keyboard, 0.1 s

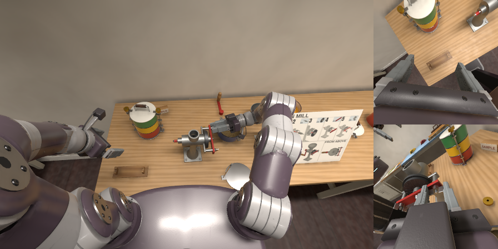R 133 687 449, -97 21 -16, -6 39 92, 35. L -276 518 274, 10 90 42, 76 21 -61, 94. Base. Head -3 56. Camera 860, 0 83 56, 100 0 0

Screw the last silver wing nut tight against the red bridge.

R> z15
